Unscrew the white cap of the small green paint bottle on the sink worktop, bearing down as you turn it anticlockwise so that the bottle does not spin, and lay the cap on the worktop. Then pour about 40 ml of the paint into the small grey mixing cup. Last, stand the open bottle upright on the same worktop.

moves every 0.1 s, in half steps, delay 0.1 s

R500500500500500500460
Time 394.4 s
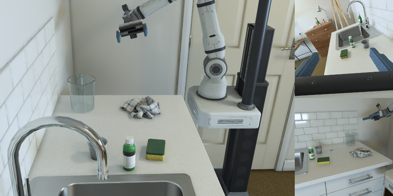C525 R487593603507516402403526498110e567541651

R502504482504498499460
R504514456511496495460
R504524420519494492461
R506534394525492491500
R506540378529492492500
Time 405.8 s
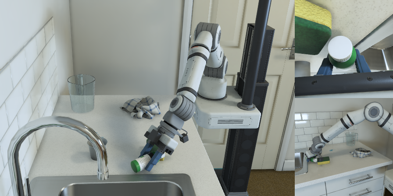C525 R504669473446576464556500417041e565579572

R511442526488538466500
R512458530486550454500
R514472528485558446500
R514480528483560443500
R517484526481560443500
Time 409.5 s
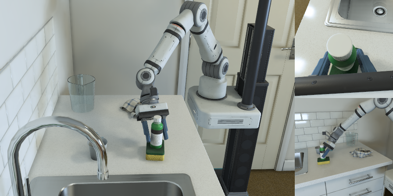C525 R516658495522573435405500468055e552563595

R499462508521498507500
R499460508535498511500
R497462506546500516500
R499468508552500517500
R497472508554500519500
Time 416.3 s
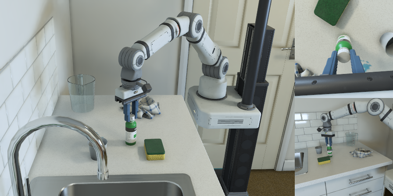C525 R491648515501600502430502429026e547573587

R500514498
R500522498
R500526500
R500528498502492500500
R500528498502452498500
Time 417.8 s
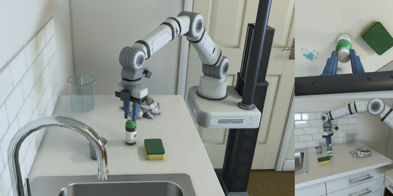C525 R492648515500600501589500454026e547573587

R498528500503376496500
R498528500503376496500
R498528500501376496500
R498528500503374496500
R498528500502374498500
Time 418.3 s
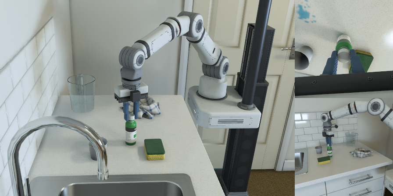C525 R492648515501600501584499555026e547573587

R500528500502376498500
R498528500500376498500
R498528500503376496500
R498528498503376496500
R498528498502376498500
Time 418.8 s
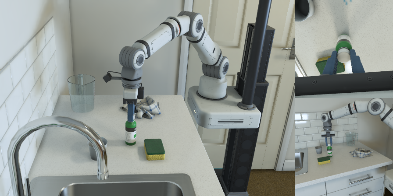C525 R492648515500600501494499600026e547573587

R498526500502382498500
R498516500502422498500
R498502498502466498500
R498488498502492498500
R500474498
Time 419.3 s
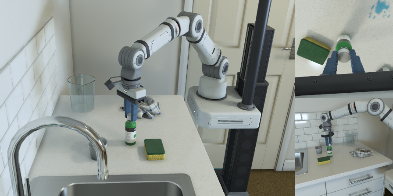C525 R491648514501600502434499575026e547573587

R502468500
R502474500
R500488500
R500496500
hold
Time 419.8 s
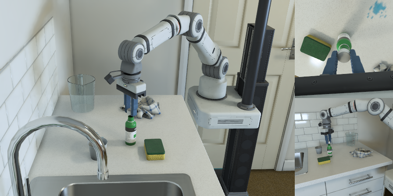C525 R491642514501600502433499575026e547573587

hold
R521498507500502500500
R546498516500506500500
R575502526498514500500
R589512530498520502500
R591528532500528502500
R587544530500532500500
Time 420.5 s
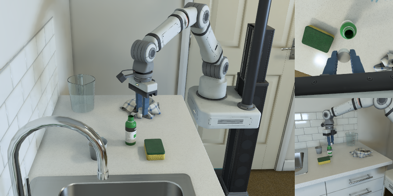C525 R504643519501600501440500580026e556563593

R574564524498534500500
R558580520498532500500
R541588513500528500500
R525590507500522500500
R514578504500514500500
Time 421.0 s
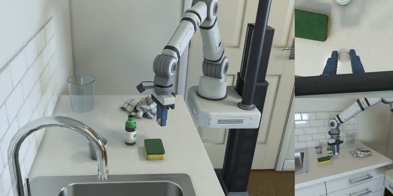C525 R521659524500600500464500593026e563557596

R506564503
R502544500
R500528500
R500512500
hold
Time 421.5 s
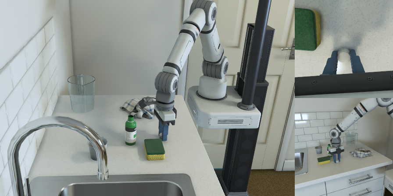C525 R523674525500600500470500595026e561561592

hold
R500502500500500500537
hold
hold
hold
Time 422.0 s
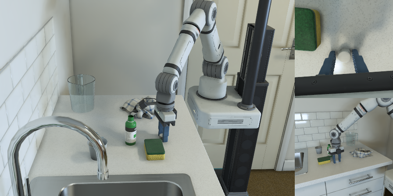C525 R523674525500600500470500595045e561561592

hold
hold
hold
hold
R500492502
R500472502502500502500
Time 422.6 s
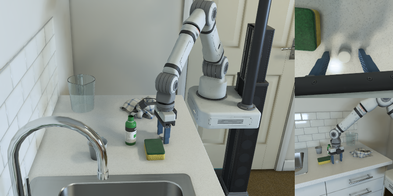C525 R523674525500600500470500595062e561561592

R499450504511504511500
R501440506521508523500
R497442506528512536500
R492452503528512544500
R486464502526512550500
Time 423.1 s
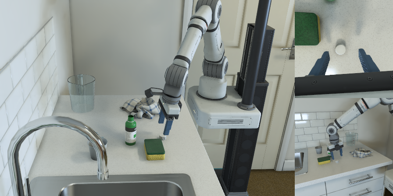C525 R523662526482597515477481596063e567559592

R480472499519508553500
R476476497513506556500
R474478495505502557500
R471484490498498558500
R467486488490494557500
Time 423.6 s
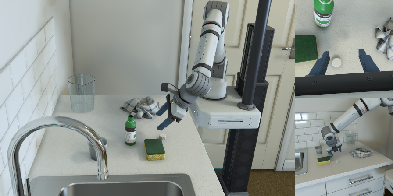C525 R517655525442577527496464593063e574561586

R466488485485488554500
R464488483479484552500
R462490483476480547500
R460494481470476544500
R464496481469472538500
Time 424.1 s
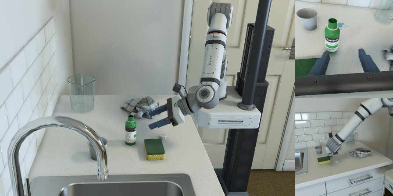C525 R508653521412547508498479598063e577562584

R470498482470472530500
R478500485475476521500
R483502488480480514500
R491502491487486508500
R495502495493492505500
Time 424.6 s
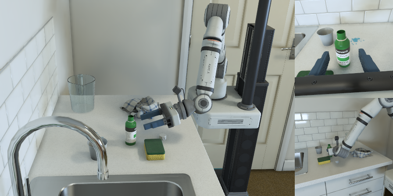C525 R502653517405526481480499598063e575563584

hold
hold
hold
R488500498500500500492
R473504494
R453510490
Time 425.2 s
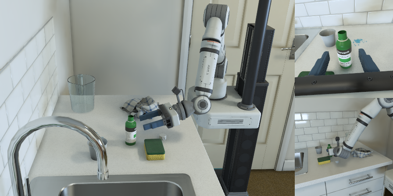C525 R501653517405524478478500597063e574564584

R445512487
R447512489
R457508490
R469506492
R478506495
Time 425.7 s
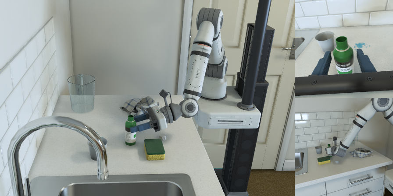C525 R489656514405525479478500598055e567568581

hold
R496500499
hold
hold
hold
R502500500500500500493
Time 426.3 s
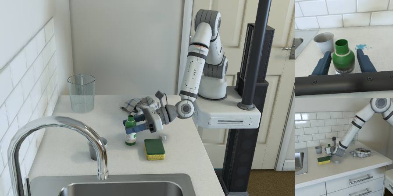C525 R486656513405525478478500597055e565569581

hold
hold
hold
R500498500500500500493
hold
R500500500500500500493
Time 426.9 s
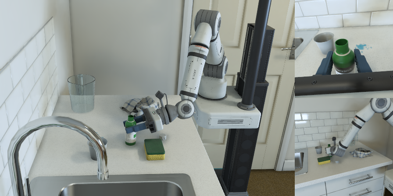C525 R486656513405525478478500597041e565569581

hold
R500500500
hold
R498492500
R498476498
R492460487497502496500
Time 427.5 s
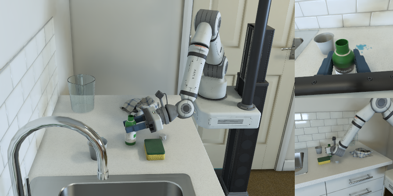C525 R486655513405525479478500598040e565568582

R484454470492504487500
R475462456487506476500
R474478452484506468500
R476490452483506463500
R476498450481506461500
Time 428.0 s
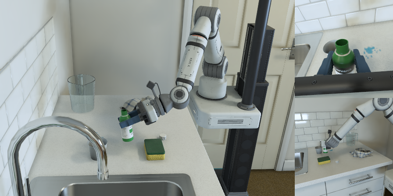C525 R481648503411542480484514598040e564567584

R478500451479504459500
R480504453479504459500
R482504455481504459500
R484506455481504459500
R483506457481504459500
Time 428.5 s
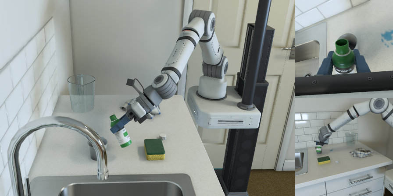C525 R476648492428564475496532595040e559570583

R485508462481504459500
R489508464483502459500
R494508471485502464500
R497508479486502470500
R500508486489500478500
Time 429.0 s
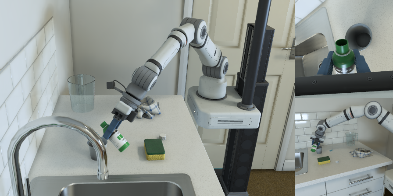C525 R473651484451580466512544589040e551578580

R501506492492500485500
hold
R502500500
hold
hold
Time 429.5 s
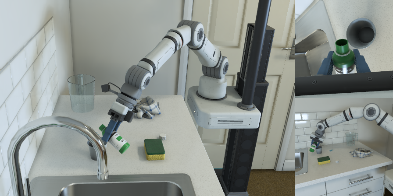C525 R473652482458583463516547587040e548580580

hold
hold
hold
hold
hold
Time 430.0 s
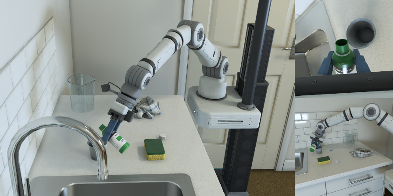C525 R473652482458583463516547587040e548580580

R502500500497500494500
R502504500492500485500
R504506503487500476500
R504508503484500470500
R504506503482498465500
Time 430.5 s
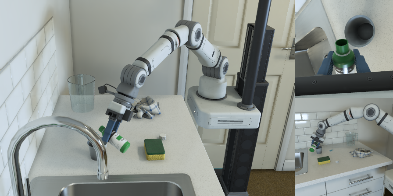C525 R473653483468585458522550584040e546580581

R502508502482498465500
R500506502480500465500
R500506502482500465500
R498504502482500465500
R498502500482500467500
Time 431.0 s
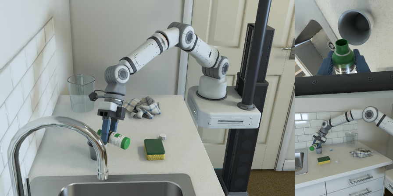C525 R473655483493583445537554576040e538584584

R498500502482500469500
R498498502485500474500
R496498501488500480500
R500496500492500485500
R502496500495498491500
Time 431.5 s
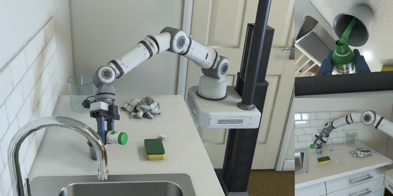C525 R473655483511575435549553569040e531589586

hold
R500500500
hold
hold
hold
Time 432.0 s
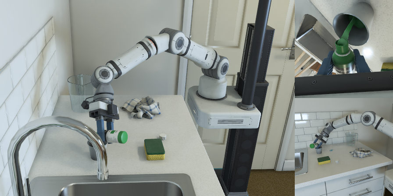C525 R473655483514574434550553569040e530591586

hold
hold
hold
hold
hold
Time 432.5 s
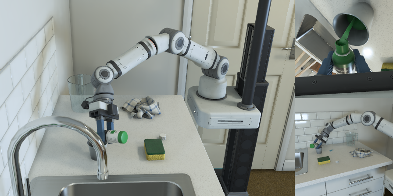C525 R473655483514574434550553569040e530591586

hold
hold
hold
hold
R500502500507502511500
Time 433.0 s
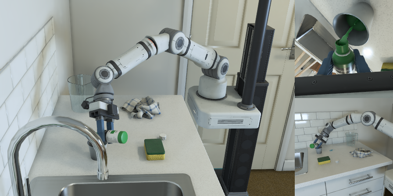C525 R473655483514574434550553569040e530591586

R502504500513502524500
R506500499516500532500
R506496499516500532500
R502496498516500530500
R502494498516500530500
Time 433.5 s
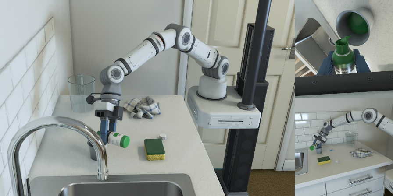C525 R473655483497581442539554574040e536586585

R502492500518500533500
R502490500518500533500
R500492500516502530500
R500494502516502530500
R498492502514500528500
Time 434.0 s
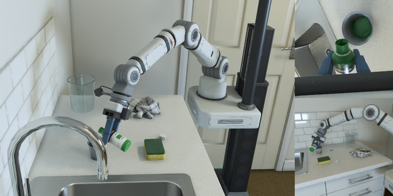C525 R474654483474585454525551582040e543581582

R498490502513500526500
R496496501510500519500
R498498502508500515500
hold
hold
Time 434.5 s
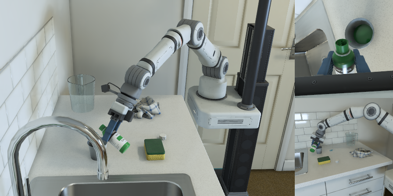C525 R473652483458583462515547587040e548579581

hold
hold
hold
hold
hold
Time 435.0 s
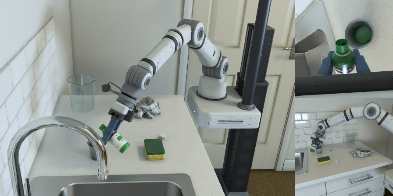C525 R473652483458583462515547587040e548579580

hold
hold
hold
hold
hold
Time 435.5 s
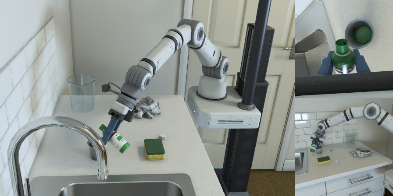C525 R473652483458583462516547587040e548579580

R501496504505500509500
R503492510510500519500
R507488521514498532500
R510486532517498539500
R511488540519498543500
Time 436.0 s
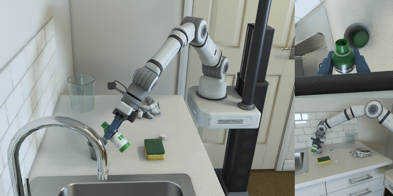C525 R474651486446578468508543590040e551577581

R515490540519496543500
R517492543521496543500
R518492545521496543500
R520492547521496543500
R520494547521494543500
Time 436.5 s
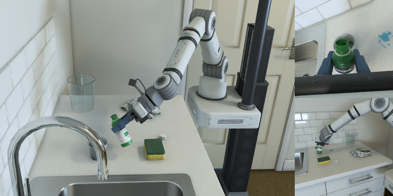C525 R478649497422558477491527596040e560569583

R522494549521494543500
R524500550521494543500
R524508548519494541500
R525516544516494534500
R520530535511496522500
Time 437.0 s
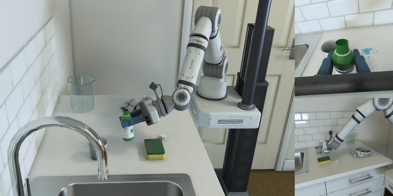C525 R484649509407530479480505598040e565566584

R515540526505498509500
R508538513
R503526506500500500500
hold
R500502500
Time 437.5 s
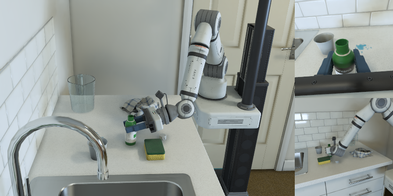C525 R486656513405524479478500598040e565569581

hold
hold
R500502500500500500526
hold
hold
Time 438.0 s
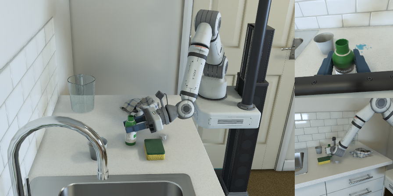C525 R486656513405524479478500598040e565569581

hold
hold
hold
R502498500
R518494504501500496500
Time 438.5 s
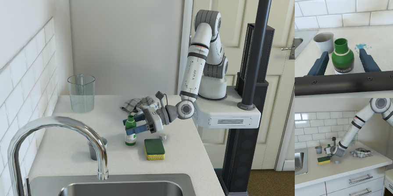C525 R486657513405525479478500598066e565569580

R535488509501500492500
R553480513502500482500
R559478514505500474500
R557472514508500469500
R551470513508500467500
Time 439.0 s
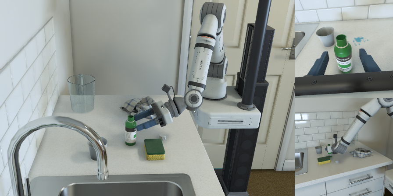C525 R497653516409537480478500598066e571562586

R543466510506500469500
R539462509505500474500
R531464506504498482500
R522470505
R510482503501500496500
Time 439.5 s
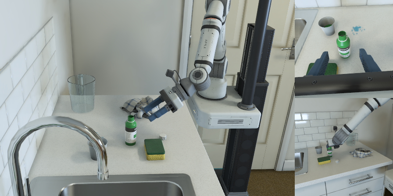C525 R507643518420557481478500597066e577552599

hold
hold
hold
hold
hold
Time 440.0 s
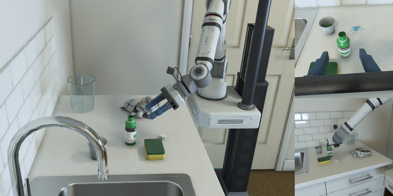C525 R507643518420557482478500598066e578551600

hold
hold
hold
hold
hold
